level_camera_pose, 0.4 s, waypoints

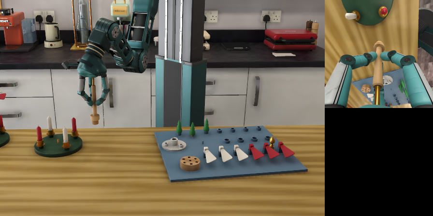R -227 433 1224, 0 100 0, 68 0 73, 9, tips 0 -13 151, 11 6 151, -12 7 151. Base. Camera 600, 0 35 94, 100 -1 0
R443608556500600500568500573009t500500500i500500500m500500500 B500500500

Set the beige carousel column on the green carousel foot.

R410612554500600499583500556000t500510494i486492492m515492491
